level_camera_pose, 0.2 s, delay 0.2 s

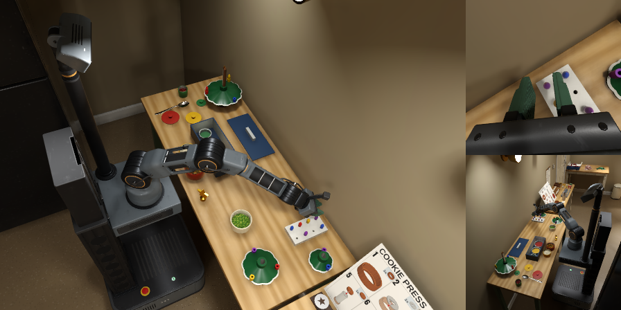R 417 1291 736, 74 67 4, 5 1 -100, 28. Base. Camera 1397, 5 79 61, 100 -6 0
R604823434574567504505501400028 B500500500

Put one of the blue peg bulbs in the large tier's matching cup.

R613829425575566502503500400028
